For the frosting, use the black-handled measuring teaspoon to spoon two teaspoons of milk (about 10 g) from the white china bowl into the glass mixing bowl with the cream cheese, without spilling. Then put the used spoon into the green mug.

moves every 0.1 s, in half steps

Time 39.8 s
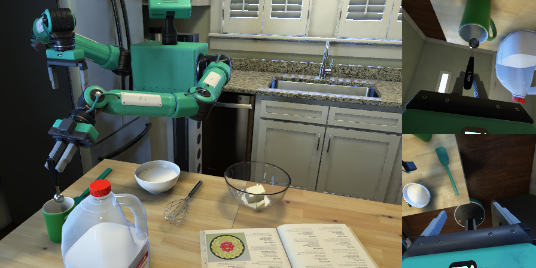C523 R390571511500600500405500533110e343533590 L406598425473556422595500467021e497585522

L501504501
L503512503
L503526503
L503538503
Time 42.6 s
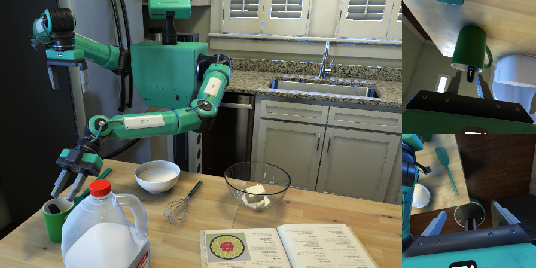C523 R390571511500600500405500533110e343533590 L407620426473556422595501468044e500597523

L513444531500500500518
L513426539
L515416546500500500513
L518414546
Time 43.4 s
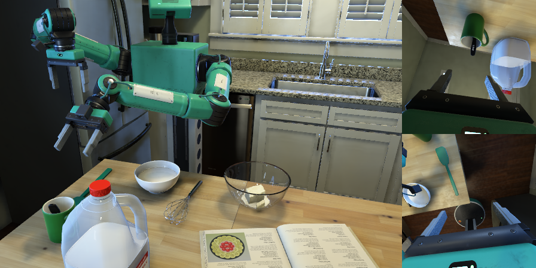C523 R390571511500600500405500533110e343533589 L412593441472556422595502467079e511589520

hold
hold
hold
hold
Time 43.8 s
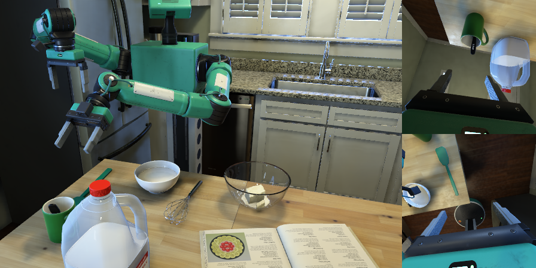C523 R390571511500600500405500533110e343533589 L413592441472556422595502467079e511588520

L500496503
hold
hold
L500498503
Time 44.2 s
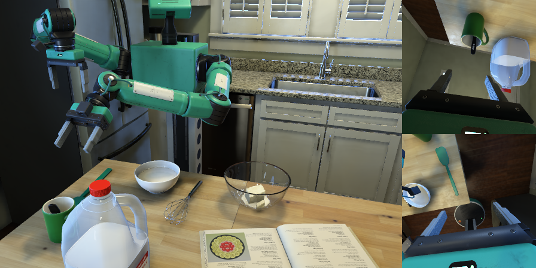C523 R390571511500600500405500533110e343533589 L412592441472556422595502467079e511588520

hold
hold
hold
hold
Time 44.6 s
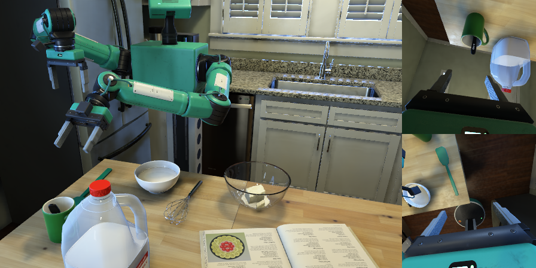C523 R390571511500600500405500533110e343533590 L412592441472556422595502467079e511588520

hold
hold
hold
hold
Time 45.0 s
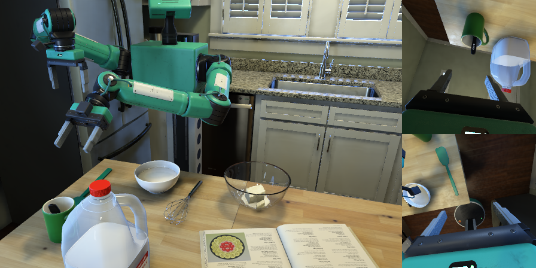C523 R390571511500600500405500533110e343533590 L412592441472556422595502467079e511588520

hold
hold
hold
hold
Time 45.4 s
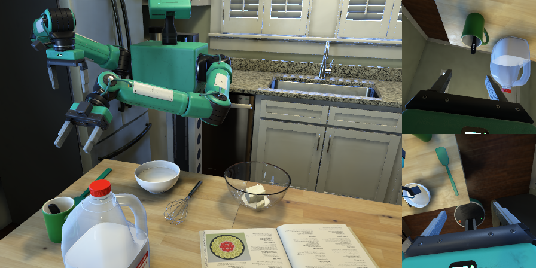C523 R390571511500600500405500533110e343533590 L412592441472556422595502467079e511588520

done
